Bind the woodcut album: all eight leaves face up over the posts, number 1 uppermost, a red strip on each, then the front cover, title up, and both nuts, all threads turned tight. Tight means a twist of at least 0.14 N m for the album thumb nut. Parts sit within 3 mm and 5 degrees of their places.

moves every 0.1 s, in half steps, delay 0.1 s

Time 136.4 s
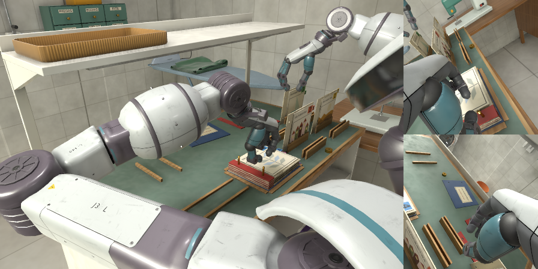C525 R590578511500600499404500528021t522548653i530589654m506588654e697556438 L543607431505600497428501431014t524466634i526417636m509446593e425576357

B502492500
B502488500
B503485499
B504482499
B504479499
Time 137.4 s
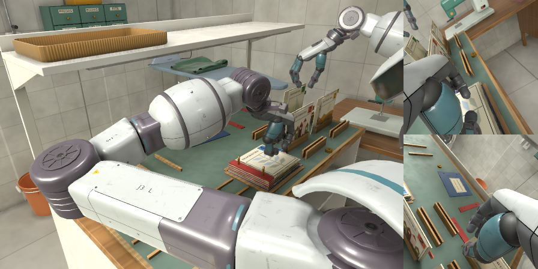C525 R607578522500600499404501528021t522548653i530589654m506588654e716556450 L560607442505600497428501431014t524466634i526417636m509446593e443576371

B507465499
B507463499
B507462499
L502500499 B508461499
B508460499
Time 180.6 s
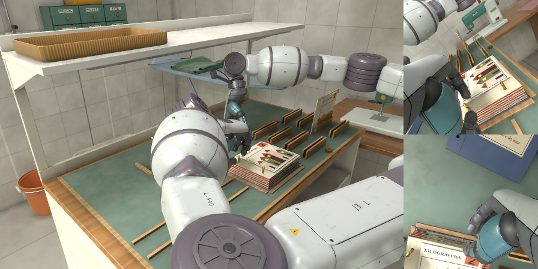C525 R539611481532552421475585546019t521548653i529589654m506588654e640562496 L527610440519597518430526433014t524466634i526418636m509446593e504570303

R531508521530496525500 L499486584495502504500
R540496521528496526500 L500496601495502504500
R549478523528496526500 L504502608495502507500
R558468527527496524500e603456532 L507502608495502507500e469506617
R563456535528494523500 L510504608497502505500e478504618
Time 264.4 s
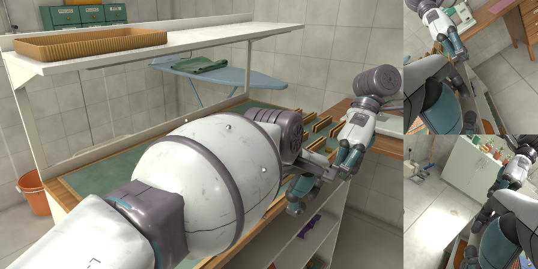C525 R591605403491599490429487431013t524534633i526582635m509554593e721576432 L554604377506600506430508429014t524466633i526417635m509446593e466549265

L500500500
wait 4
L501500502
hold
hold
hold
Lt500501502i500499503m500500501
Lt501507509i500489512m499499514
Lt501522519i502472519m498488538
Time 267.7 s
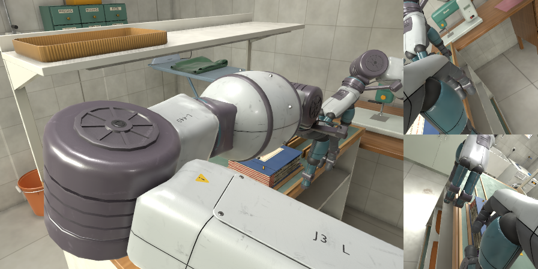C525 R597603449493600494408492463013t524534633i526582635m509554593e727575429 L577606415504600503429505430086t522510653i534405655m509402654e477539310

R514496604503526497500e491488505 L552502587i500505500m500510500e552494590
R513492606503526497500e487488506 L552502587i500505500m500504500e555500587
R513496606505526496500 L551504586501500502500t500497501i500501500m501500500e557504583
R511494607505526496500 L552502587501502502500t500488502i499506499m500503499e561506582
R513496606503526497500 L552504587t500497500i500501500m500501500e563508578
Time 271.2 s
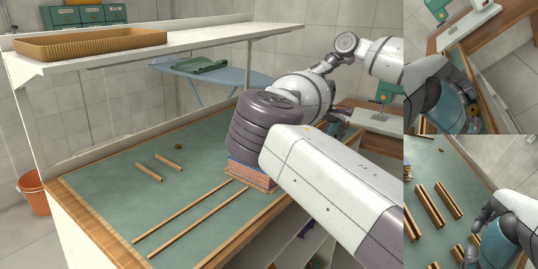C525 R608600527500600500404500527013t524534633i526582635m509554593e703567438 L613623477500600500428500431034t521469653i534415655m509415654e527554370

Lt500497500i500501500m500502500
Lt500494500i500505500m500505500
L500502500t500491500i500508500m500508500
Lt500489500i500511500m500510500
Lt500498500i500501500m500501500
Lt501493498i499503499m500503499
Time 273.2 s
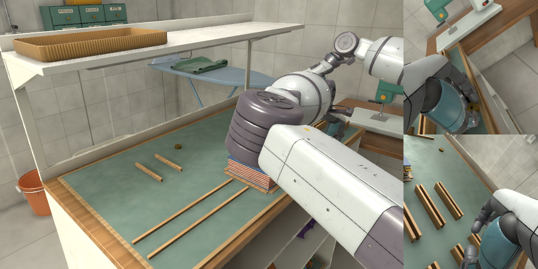C525 R608600527500600500404500527013t524534633i526582635m509554593e703567438 L613624477500600500428500431014t521458652i533423654m508425654e527554370

L497466500
L485456495500494500500
Re500498500 L470452489500488500500e479454479
L447452482500480500500e465444467
L429456477500472500500e455438454
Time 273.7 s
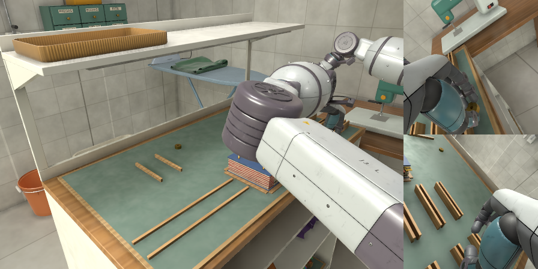C525 R608600527500600500404500527013t524534633i526582635m509554593e703567438 L610615476500600500431500428014t521458652i533423654m508425654e524548367

L415464473500468500500e450436446
L410470470500466500500t500491498i499507498e451436441
L407472467500464500500e453436437
L406476465500462500500e457444439
L406480465500464500500e463448439
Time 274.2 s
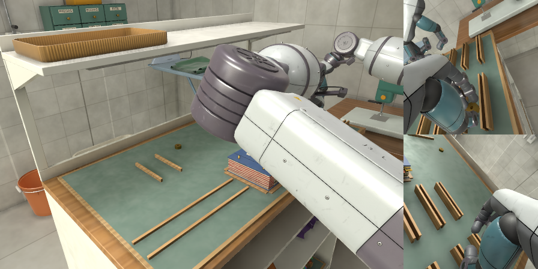C525 R608600527500600500404500527013t524534633i526582635m509554593e703567438 L588606469499600501455501411014t521459653i533423654m508425654e512532353

L406484465499464498500e467452441
L406488465497464500500e463472445
L403490465498464501500e451496444
L402494464498464501500e443522447
R500500500 L403494465500462500500e450514446
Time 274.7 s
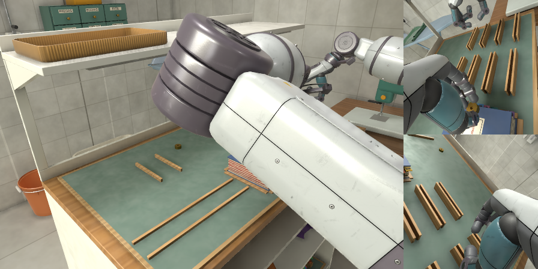C525 R608600527500600500404500527013t524534633i526582635m509554593e703567438 L560601458500600501490501400014t520459653i533424654m508425654e497525334

L403494465500462500500e460504448
L406492465498464501500e459514451
L410496467498468501500e462520456
L420506472498470501500e473510463
L440514480498478501500e486502478
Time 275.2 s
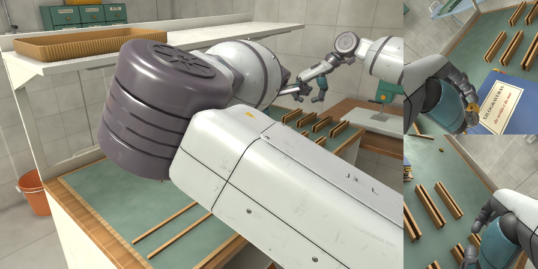C525 R608600527500600500404500527013t524534633i526582635m509554593e703567438 L538600450500600501520501402014t520459653i533424654m508425654e488528323

L464520486498486501500
L483518493
L496514498
hold
hold
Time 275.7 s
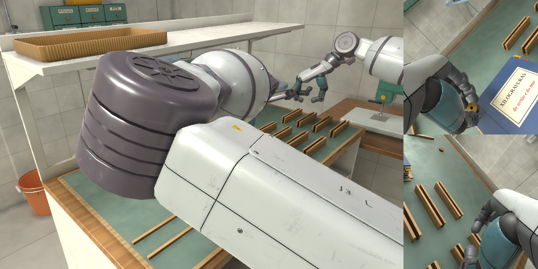C525 R608600527500600500404500527013t524534633i526582635m509554593e703567438 L528604447500600500532500405014t520459653i533424654m508425654e485529319

L500500500
hold
hold
L502502493
L502504485
L502508487
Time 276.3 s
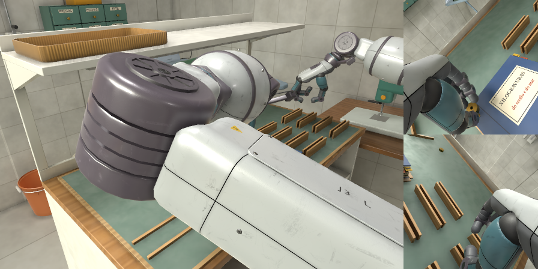C525 R608600527500600500404500527013t524534633i526582635m509554593e703567438 L529605446500600500531500405014t520459653i533424654m508425654e485529319

L500512494500498500500
L500514500
L498512501t502490497i499507498m500504498
L500508500
L500506500
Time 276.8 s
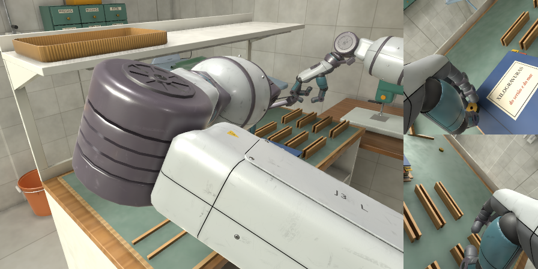C525 R608600527500600500404500527013t524534633i526582635m509554593e703567438 L528608445500600500532500405014t520459653i533424654m508425654e484531318

L501504502
L503504503
L503502500e503494500
L503502497
L502502496
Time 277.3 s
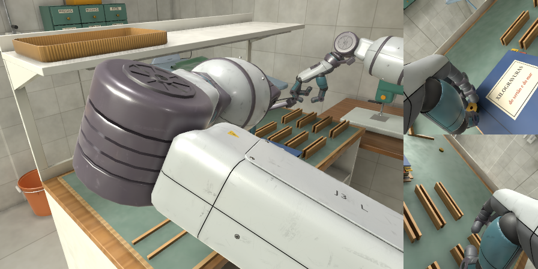C525 R608600527500600500404500527013t524534633i526582635m509554593e703567438 L529608445500600500532500405013t521458653i533424654m508425653e484531318

L499502496
L496502498
L496502501
L497502503
L500502503
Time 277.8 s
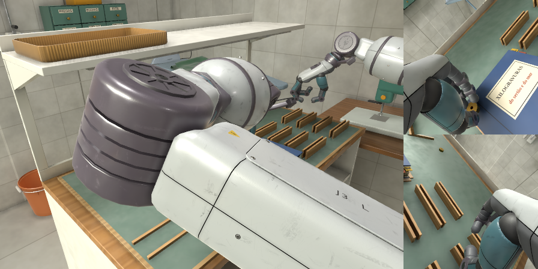C525 R608600527500600500404500527013t524534633i526582635m509554593e703567438 L528608445500600500532500405013t521459653i534424654m508426653e484531318

hold
L500502500
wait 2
L498502501500516500500t502487496i499509497m500504499
L497502503498534501500t502486496m500505499
L496502501498550501500t502485496e483522483
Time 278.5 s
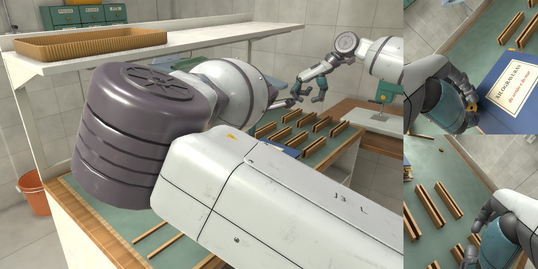C525 R608600527500600500404500527013t524534633i526582635m509554593e703567438 L528608445499600500525500403013t521459653i534425654m508426653e484531318

L496504501500560500500
L496504501500566500500
L496504501500568500500e475574495
Re500498500 L497504503499566498500e480588507
L494504502499566498500
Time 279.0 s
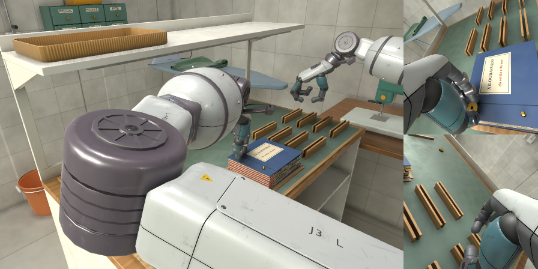C525 R608600527500600500404500527013t524534633i526582635m509554593e703567438 L528608445498600500469499405012t522458653i534424654m508426654e478542315

L496504501499570498500
L497504503499576498500
L497506503499566498500e516548542
L498506501499538498500
hold
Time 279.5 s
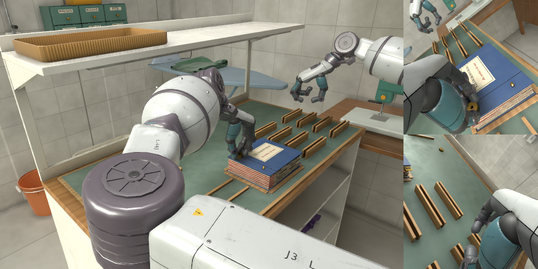C525 R608600527500600500404500527013t524534633i526582635m509554593e703567438 L528608445499600500420500440012t522458653i534424654m508426654e479560323

hold
hold
L501504502500496500500t500492498i498506498m500503499
L504502505500490500500t500499500i500501500m500501500
L505502503500480500500t500500499i500499500m500499500
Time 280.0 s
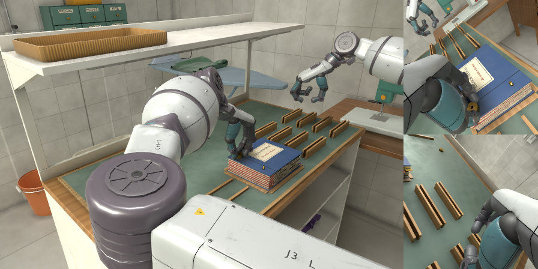C525 R608600527500600500404500527013t524534633i526582635m509554593e703567438 L528608445499600500421500439013t522458653i534424654m508426654e479560323

L503502503500466500500t500500499e492476478
L501502502500450500500t501499499i500498500m500498500
Re500498500 L503502500502436499500t501499500i500498500m500498500e491448465
L504500499502432499500t501502500i500495500m500495500
L504498499502432499500t501505500m500494500
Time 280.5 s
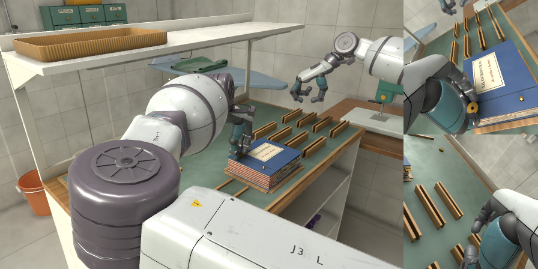C525 R608600527500600500404500527013t524534633i526582635m509554593e703566438 L528609446499600499453499412019t521462653i534422654m508424654e477553318

L504500499502432499500t502505500e512434489
L503500500501430502500t501504500i499499500e513458502
L502498499501426502500t500501500e505508514
L500500500501422502500e507528529
L498500501501416502500m501499500
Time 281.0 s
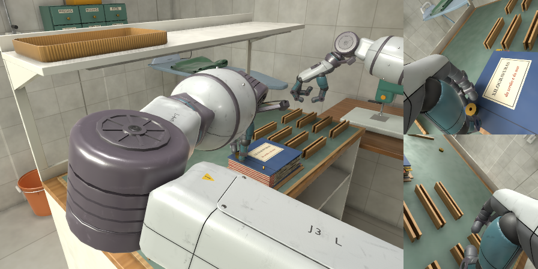C525 R608600527500600500404500527013t524534633i526582635m509554593e703566438 L529609445500600500523500403029t522467653i534417654m508419654e479545318

L501500502500410500500
L504498502498404501500e552468572
L504500502500398503500
L503498503498396504500e569480588
L501502502497396503500e573492590
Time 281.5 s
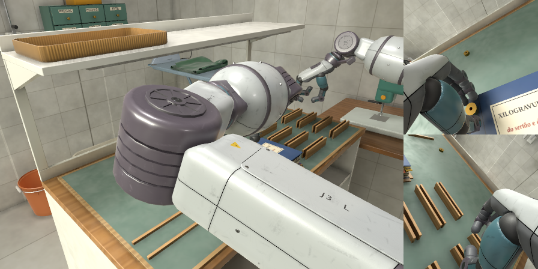C525 R608600527500600500404500527013t524534633i526582635m509554593e703566438 L529609445501600501585500448029t522467653i533417654m509418654e488541331

L501500502497398503500e578490586
L501502502497398503500e593460578
L501498502497396503500e594464574
L503496500497396503500i500499500e588480567
L500500500497398500500t500495499i500501500m500501500e581488559
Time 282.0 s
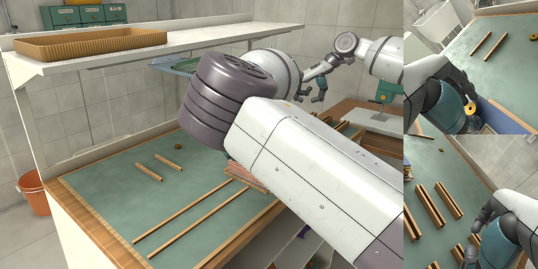C525 R609600527500600500404500527013t524534633i526582635m509554593e703566438 L529609446500600501589500546029t522467653i533418654m509418654e512535354

L498500501497398500500t500499500i500500501m500500501e576492550
L498500501498416501500t500497500i500501500m500501500e557504541
L501498502498454501500t500502501m500500501
hold
Li500499500m500499500
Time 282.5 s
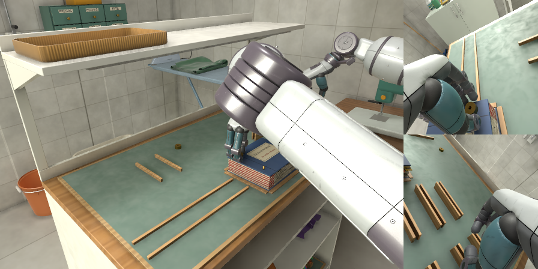C525 R608600527500600500404500527013t524534633i526582635m509554593e703566438 L529609446499600500549500587026t522465653i533418654m509418655e523534362

hold
L502500499499504498500t500496500i500502501m500504500
L502498496499508498500t500494500i500506500m500506500
L502496496499516498500i500507500
L502496496500528500500t500495500i500507500m500506500
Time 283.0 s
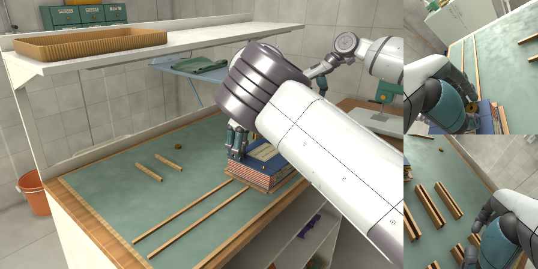C525 R608600527500600500404500527013t524534633i526582635m509554593e703566438 L529608445500600499553501585020t522463654i533421655m509422655e523534362

L502498499500548500500t500499500i500503500m500502500
L502498499500574500500t500493498i500503499m499502499e477458464
L502500499502594499500t500487496i499505498m499503498
L502498499502602499500t501483495i499507497m499506497
L500498497502602499500i498508497e426490434
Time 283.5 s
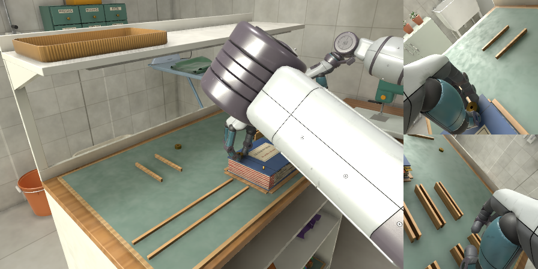C525 R608600527500600500404500527013t524534633i526582635m509554593e703566438 L529609445500600499592500539014t522459653i534424655m509425654e517527355

L502498499503602500500i498510497m500507498
L500498500503602500500
L500496500502602499500t500485495e425500417
L500498500502602499500m500506497
L500498500503604497500e424524413
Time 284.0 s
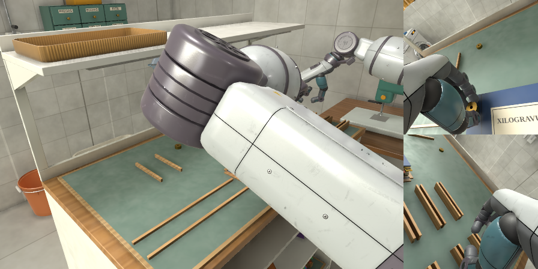C525 R608600527500600500404500527013t524534633i526582635m509554593e703566438 L529609445499600498582500442013t522459653i534424655m509426654e495526332

L500496500503600497500
L500496500503592497500e441540432
L500498500502586496500
L498496501500578497500e464540462
L498498501502572499500
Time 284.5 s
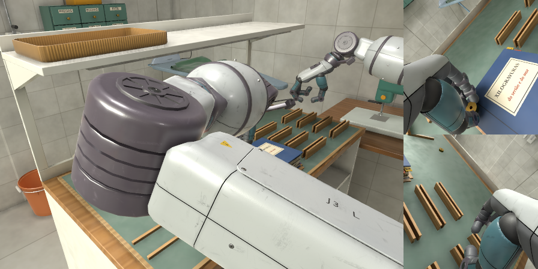C525 R608600527500600500404500527013t524534633i526582635m509554593e703566438 L529609445499600499519499402013t521459653i534424655m509426654e483534318

L500498503502568499500
L498498501500566497500
Re500498500 L500498503500566497500e481596509
L498498501500566500500e486610517
L496502501500570500500
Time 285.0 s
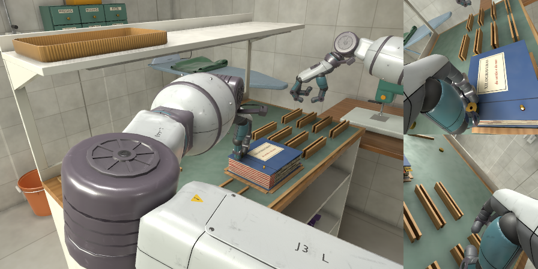C525 R608600527500600500404500527013t524534633i526582635m509554593e703566438 L529609445499600500453500412013t521460653i533425655m509426654e476556317

L500498503499576498500
L501498502499566498500
L503498500497538500500e516512531
Re498506501 L503498500
L503498500498502501500
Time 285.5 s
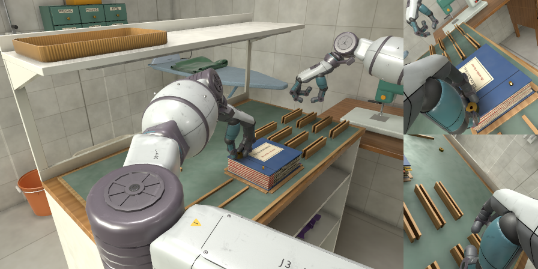C525 R608600527500600500404500527013t524534633i526582635m509554593e703566438 L528609446500600501420500441013t521460653i534425655m509427654e479565324

hold
hold
L501498502500496500500t501490497i499505498m500503499
L501498502500490500500t500498500i500501500m500501500
L501498502500478500500t500501500i500499500m500499500
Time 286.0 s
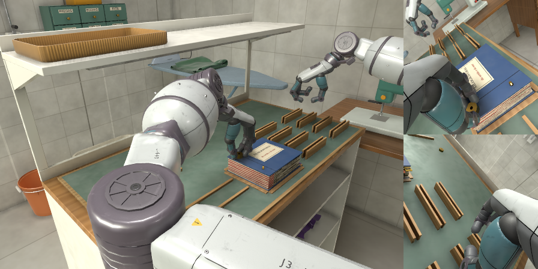C525 R608600527500600500404500527013t524534633i526582635m509554593e703567438 L528609446500600501420501439014t521460653i534425655m509426654e479565324

L501498502500466500500
L502498499499448498500i500499500m500499500e487462467
L502498499499434498500t501500500i500499500m500498500
L503498497500428500500t501503500i500495500m500495500
L503500497500428500500t501504499i500494499m500494500e499444477
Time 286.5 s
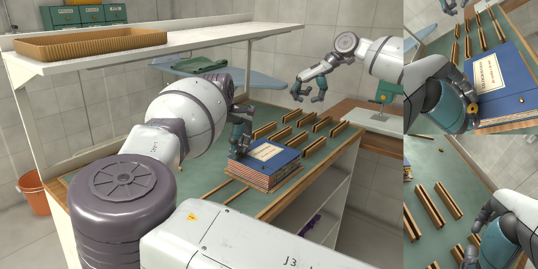C525 R608600527500600500404500527013t524534633i526582635m509554593e703567438 L529608446500600500459500409020t521464654i534422655m509424654e476555317

L503500500501430502500t501504500i500495500m500494501
L502500499501428502500t500502500e507476505
L502502499500422500500e507504517
L500500500500418500500t500499500
L502502499498412501500
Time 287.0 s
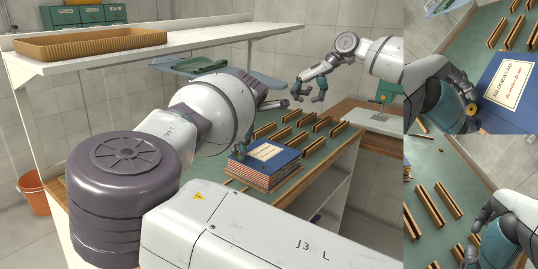C525 R608600527500600500404501527013t524534633i526582635m509554593e703566438 L529609445501600500527499404029t521467653i534417655m509418655e478549319

L503500500500406503500e541466559
L503500500500402503500
L501500502497398503500e564474585
L500502500497396503500
L503502500497396503500e578480589
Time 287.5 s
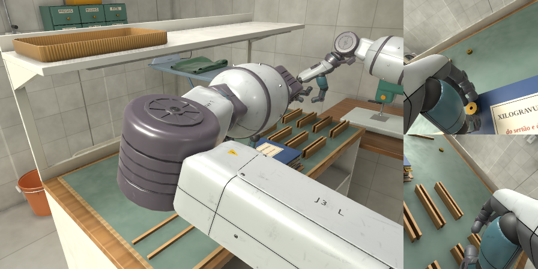C525 R608600527500600500404500527013t524534633i526582635m509554593e703567438 L529608446501600501592499461028t521466653i534417655m509418655e491544337

L503502500494398502500e594446583
L502498499494398502500e599436573
L502496499497396503500e590466570
L502500499496396501500e585484564
L498502501496396501500e583488558
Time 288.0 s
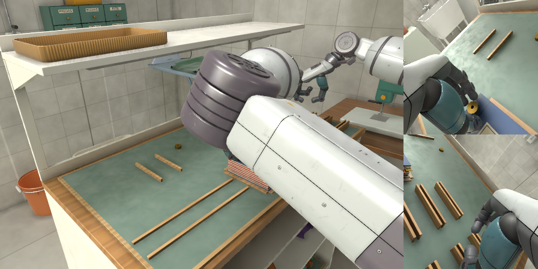C525 R609600527500600500404500527013t524534633i526582635m509554593e703567438 L529608445501600501590499543028t521466653i534417655m509418655e509535352

L498500501496398501500e576494550
L500498500496428501500e552502535
L502498499497468500500
hold
hold
